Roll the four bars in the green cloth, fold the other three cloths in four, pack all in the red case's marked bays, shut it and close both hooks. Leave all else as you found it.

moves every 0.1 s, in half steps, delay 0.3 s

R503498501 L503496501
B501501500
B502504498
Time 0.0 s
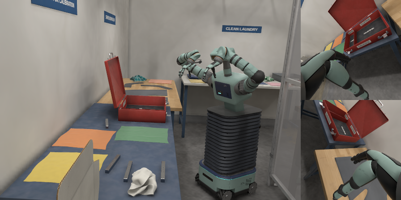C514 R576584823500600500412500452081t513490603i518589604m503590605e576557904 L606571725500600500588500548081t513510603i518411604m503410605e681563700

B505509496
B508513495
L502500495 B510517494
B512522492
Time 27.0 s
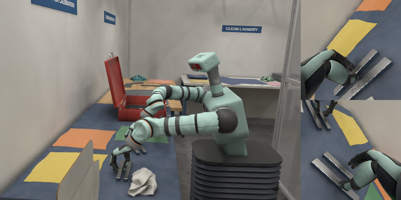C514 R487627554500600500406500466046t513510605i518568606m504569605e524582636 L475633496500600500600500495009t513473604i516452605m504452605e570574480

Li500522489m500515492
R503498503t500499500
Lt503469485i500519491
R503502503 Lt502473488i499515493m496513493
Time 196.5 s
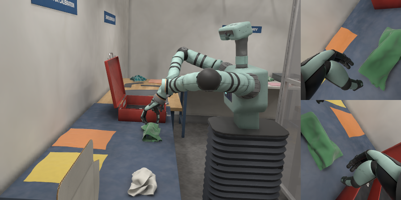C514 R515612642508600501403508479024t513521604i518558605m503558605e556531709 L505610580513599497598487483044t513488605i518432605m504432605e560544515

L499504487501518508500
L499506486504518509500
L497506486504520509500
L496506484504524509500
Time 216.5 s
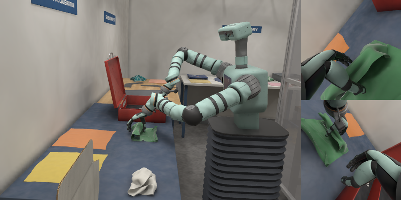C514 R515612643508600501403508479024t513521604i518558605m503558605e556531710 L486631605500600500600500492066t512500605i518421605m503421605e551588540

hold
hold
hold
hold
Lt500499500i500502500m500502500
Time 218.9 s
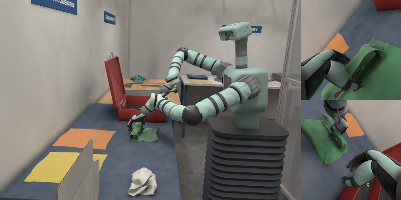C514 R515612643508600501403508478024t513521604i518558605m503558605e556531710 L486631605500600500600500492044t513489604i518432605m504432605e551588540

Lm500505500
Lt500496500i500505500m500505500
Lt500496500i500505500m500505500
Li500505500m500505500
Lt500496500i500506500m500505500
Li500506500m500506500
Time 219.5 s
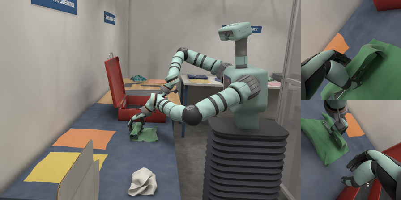C514 R515612643508600501403508478024t513521604i518558605m503558605e556531710 L486631605500600500600500492037t513485604i518435605m504436605e551588540

Lt500496500i500506499m500506499
Lt500501500i500507499m500506499
Li500507499m500507499
Li500506500
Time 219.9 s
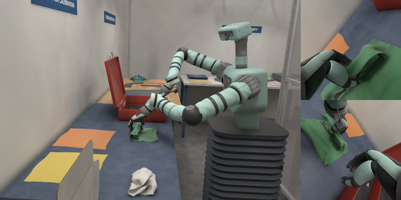C514 R515612643508600501403508478024t513521604i518558605m503558605e556531710 L486631605500600500600500492029t513481604i518440606m504440606e551588540

Li500506500m500506500
Li500506500m500506500
Lt500498500i500508499m500507499
Li500509499m500502499
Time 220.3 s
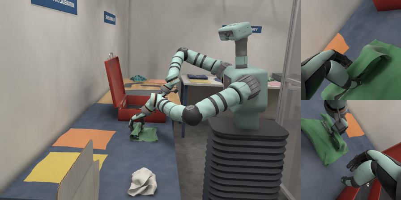C514 R515612643508600501403508479024t513521604i518558605m503558605e556531710 L486631605500600500600500492028t513484605i518444606m503444606e551588540

Li499506499m500504499
Lt501482497i499512496m500508497
Lt503468491i498521491m501512495
Lt504461486i498525488m501514493
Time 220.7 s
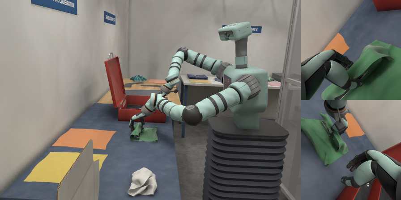C514 R515612643508600501403508478024t513521604i518558605m503558605e556531710 L486631605500600500600500492027t512487605i518447607m503447607e551588540

Lt503468489i500520491m501512495
Lt504470489i501518492m500512496
Lt504468488i500519491m500513495
Lt504467487i501520491m500513495
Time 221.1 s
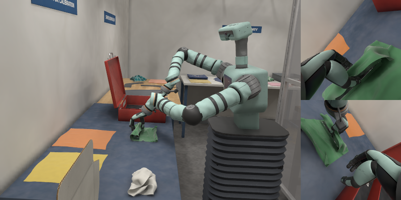C514 R515612643507600501403508478024t513521604i518558605m503558605e556531709 L486630605500600500600500492016t512480604i516454604m504451605e551588540

Lt504464485i500521489m500514494
Lt504463484i499522489m500515494
Lt505461483i498523488m500515493
hold
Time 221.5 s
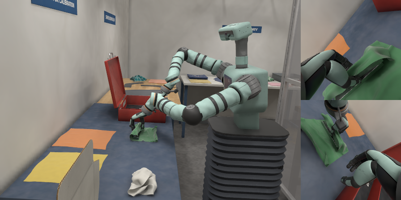C514 R515612643508600501403508478024t513521604i518558605m503558605e556531709 L486630605500600500600500492015t512481605i517455605m505452605e551588540

Lt506458481i498524487m498516493
Lt507457480i497524487m502517492
hold
hold
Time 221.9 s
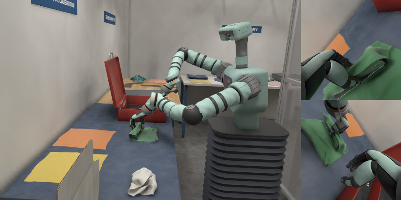C514 R515612643508600501403508478024t513521604i518558605m503558605e556531709 L486630605499600500600501492015t510482605i518457605m502453606e551588540

Lt507456480i497524486m500518492
hold
hold
hold
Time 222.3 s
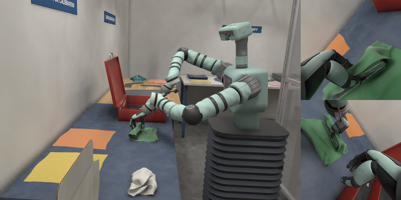C514 R515612643508600501403508479024t513521604i518558605m503558605e556531709 L486630605499600500600501492014t511482605i518459605m504453606e551588540

hold
hold
hold
L501506497t506456481i497522487m499516492
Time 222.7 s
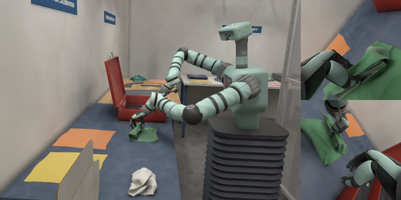C514 R515612643508600501403508478024t513521604i518558605m503558605e556531709 L486630605499600500600501492013t511483605i518460605m505454606e551588540

L499506498t505465489i498512494m499511495
L497504499t502484497i500493500m499498498
L497504499t502487499i500491501m499497499
L495502498t502493499i499486500m499491499
L495502498t503489498i499490500m499496499
L493500499t503496498i499486499m499492499
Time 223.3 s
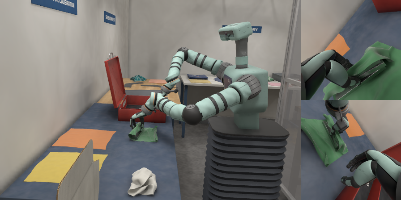C514 R515612643507600501403508478024t513521604i518558605m503558605e556531709 L485630605500600500600500492014t510482605i519459605m504453606e551588541

L494496500t502495498i499489500m500498500
L494492500t501502499i500490500m501494500
L496488501i500498501m501497500
L498486501t500509499i501495501m500492500
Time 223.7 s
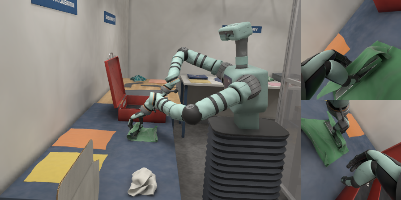C514 R515612643508600501403508478024t513521604i518558605m503558605e556531709 L484630605500600500600500492018t513477605i518446604m503445605e550587541

L498484501t500506500i500500501m500497501
L497484499t500510500i500495500m500493500
L497484499t499504501i500498500m500498500
L496486500t499508501i500493500m500493500
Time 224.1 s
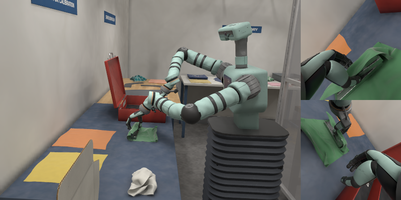C514 R515612643508600501403508479024t513521604i518558605m503558605e556531709 L483629605500600500600500492029t513480604i517438605m504439605e550586542

L494490502t500502500i500498500m500498500
L493492503t500506500i500494500m500493500
L487494501t500501500i500498500m500498500
L483496500t500507500i500493500m500493500
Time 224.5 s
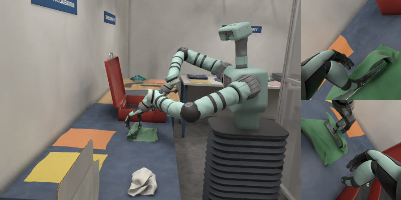C514 R515612643508600501403508479024t513521604i518558605m503558605e556531710 L481626605500600500600500492042t513488604i518433605m504434605e549585542

L481496501t500502500i500498500m500498500
L477496503t500507500i500494500m500494500
L475496501t500508500i500493500m500493500
L475496501t500506500
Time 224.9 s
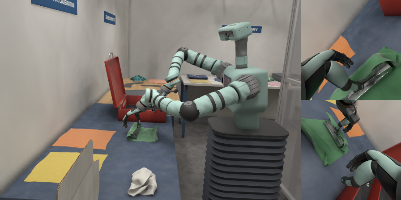C514 R515612643508600501403508479024t513521604i518558605m503558605e556531710 L478625605500600500600500492053t513494604i518428605m503428605e548584544

L475496503
L474498504
L472502500
L472508500
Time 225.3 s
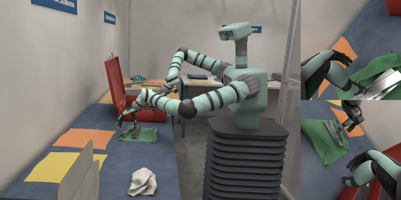C514 R515612643508600501403508479024t513521604i518558605m503558605e556531709 L472625606500600500600500492069t513502604i518420605m503421606e546583548

L472510500
L475510501
L479506502
L490502502
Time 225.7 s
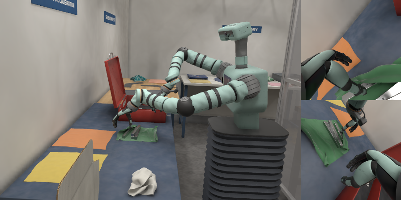C514 R515612643508600501403508479024t513521604i518558605m503558605e556531709 L466626606501600500600499492070t513502604i518419605m503419605e545582554

hold
hold
hold
hold
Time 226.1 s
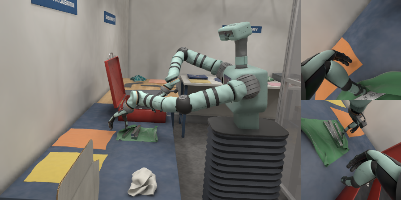C514 R515612643508600501403508479024t513521604i518558605m503558605e556531709 L461629607500600500600500492070t513502604i518419605m503419605e544581560

L504496499
hold
L504496499
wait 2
L504482499t500499500
L506470498t500493501i500504501m500502500
L506466500t500498500i500502500
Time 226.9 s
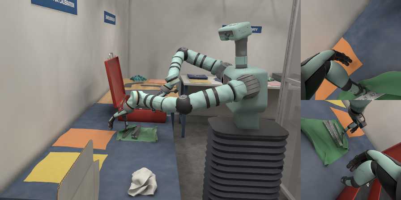C514 R515612643508600501403508478024t513521604i518558605m503558605e556531710 L461629606500600500600500492070t513502604i518419605m503419605e544581559

L509464501t500493501i500504501m500502500e496482495
L516470498500502500500t501482500i500511501m500506500
L525478497500504500500t500497500i500502500m500504500
L537484496500508500500t500501499i500499499m500505500
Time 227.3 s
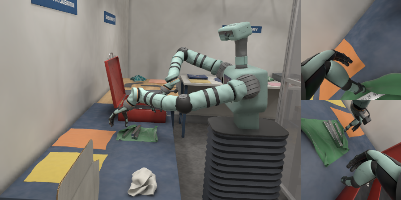C514 R515612643508600501403508478024t513521604i518558605m503558605e556531710 L462623606500600500600500492065t513499605i518422606m503421605e544579558

L547484494500510500500t499502499i500499499m500505500
L551488493499508498500i500501499m500505500
L549492493499508498500t500497500i500505500m500505500
L545498495502508499500t500496500i500504500m500505500
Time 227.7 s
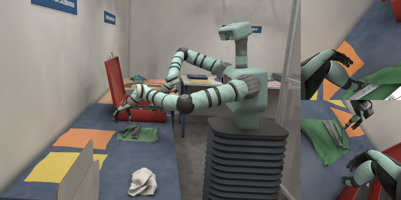C514 R515612643508600501403508478024t513521604i518558605m503558605e556531709 L466619606499600500599501488053t513492605i518426606m503425605e544578552

L542502496502506499500t500496500i500505500m500505500
L537504496499506498500t500496500i500504500m500504500
L535506497499506498500t500496500i500504500m500504500
L530506499t500496500i500505500
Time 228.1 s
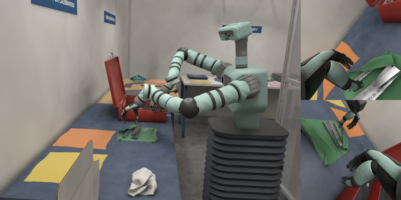C514 R515612643508600501403508478024t513521604i518558605m503558605e556531710 L477619604499600500598501482045t513489605i518430606m504433606e547580542

L525506497499504498500t500496499m500502499
L514502499t501485497i500510498m500506498
Lt500499500i500501500m500501500
Lt500503501i500499500m500499501
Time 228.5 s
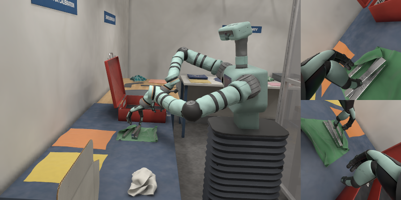C514 R515612643508600501403508478024t513521604i518558605m503558605e556531709 L484620604500600500598500478036t513485605i518435606m504437605e550582538

Lm500497501
hold
hold
hold
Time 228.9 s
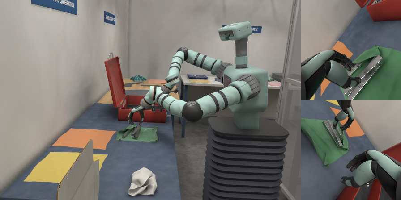C514 R515612643508600501403508479024t513521604i518558605m503558605e556531709 L485621603500600500597500477031t513482604i518438605m504438605e550583537

L501496502
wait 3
L504502499
L504510499t500499500i500501500m500501500
L503516501
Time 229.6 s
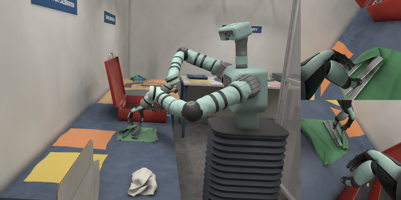C514 R515612643508600501403508478024t513521604i518558605m503558605e556531709 L485621604500600500597500477034t513484605i518437605m504437605e550583537

L503518501i500502500m500502500
L504518500501498502500i500501500m500501500
L504518500t500499500
L503516501
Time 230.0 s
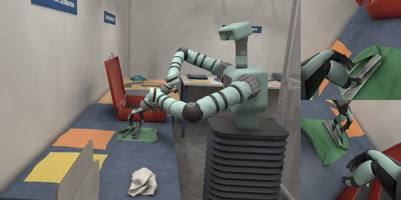C514 R515612643508600501403508479024t513521604i518558605m503558605e556531709 L485624604500600500597500477032t513483605i518438605m504438605e551584537

L502512499
hold
hold
hold
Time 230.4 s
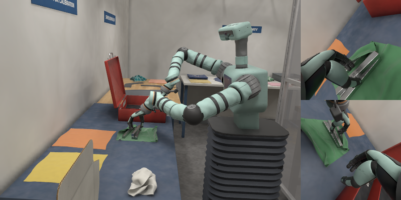C514 R515612643508600501403508479024t513521604i518558605m503558605e556531709 L485628604500600500598500478031t513482605i518439605m504439605e551587537

L503498501t500495500i500505500m500505500
hold
Lt500495500i500505500m500505500
Lt500495500i500505500m500505500
Lt500495500i500505500m500505500
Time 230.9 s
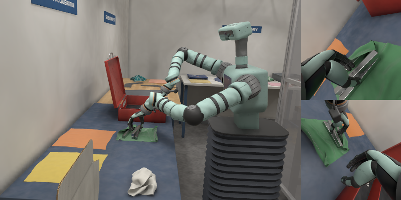C514 R515612643508600501403508478024t513521604i518558605m503558605e556531709 L485629604500600500598500478026t513480605i518441605m504441605e552587537

Lt500495500i500505500m500505500
Lt500495500i500505500m500505500
Lt500500499i500505500m500505500
Lt500491497i500505498m500503498
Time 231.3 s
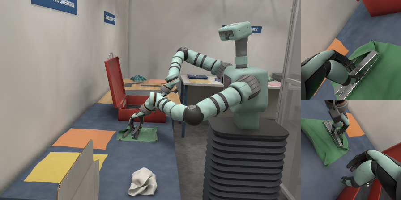C514 R515612643508600501403508479024t513521604i518558605m503558605e556531709 L485629604500600500598500478016t513475605i518447605m504446605e552587537

Lt502477491i499513494m500506496
Lt504465482i499519490m500510494
Lt505464480i499521489m500511494
Lt505465481
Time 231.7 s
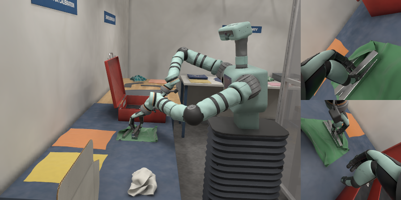C514 R515612643508600501403508479024t513521604i518558605m503558605e556531709 L485629604500600500598500478011t513474605i518450605m504450605e552587537

Li499522489m501512494
hold
hold
L504492499500498500500
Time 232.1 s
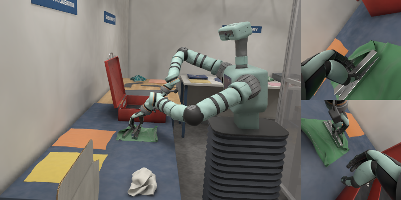C514 R515612643508600501403508478024t513521604i518558605m503558605e556531709 L485629604500600500598500478009t513471604i517450605m502450605e552587537

L504488500
L504486500
L504486500500498500500
L508490499500496500500
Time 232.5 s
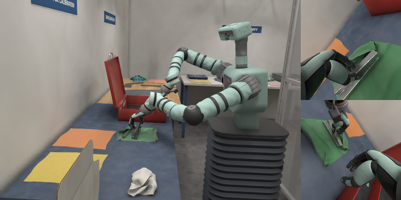C514 R515612643508600501403508479024t513521604i518558605m503558605e556531709 L485629604500600500598500479009t513471604i519450605m502450605e552587537

L512492497500494500500
L516492496500490500500e499496496
L517494495500488500500e500496496
L520494496500490500500
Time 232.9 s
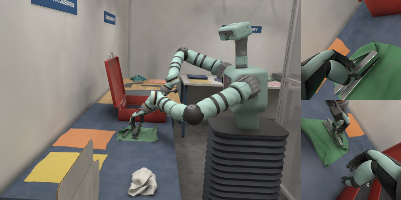C514 R515612643508600501403508478024t513521604i518558605m503558605e556531709 L486627603500600500598500481009t513471604i519450605m502450605e552586537

L518494497500492500500
L514498497
L512500497500498500500
L511500500
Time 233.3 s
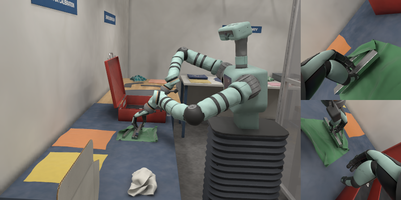C514 R515612643508600501403508478024t513521604i518558605m503558605e556530709 L490627602500600500599501489009t513471604i519450605m502450605e552586535

L508500499499498498500
L506500500
hold
hold
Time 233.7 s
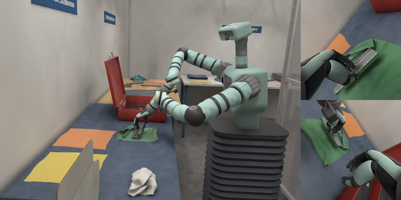C514 R515612643508600501403508478024t513521604i518558605m503558605e556531709 L492628602500600500600500491009t513471604i519450605m502450605e553587535

hold
L503498501
L501500504
L501502504
L503500503
